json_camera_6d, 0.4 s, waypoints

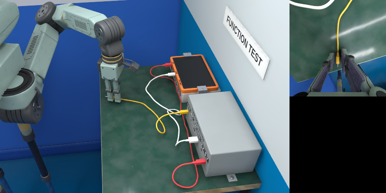R -101 -8 1016, 1 75 66, -23 64 -73, 20. Base. Camera 685, 0 -75 -66
{"arm": {"position": [-0.101, -0.008, 1.016], "rotation": [0.973, 0.148, -0.178, -0.232, 0.642, -0.731], "gripper": 0.020}, "base": [0.000, 0.000, 0.000]}

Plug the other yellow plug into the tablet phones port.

{"arm": {"position": [-0.101, -0.005, 1.019], "rotation": [0.973, 0.146, -0.178, -0.230, 0.642, -0.731], "gripper": 0.020}, "base": [0.000, 0.000, 0.000]}
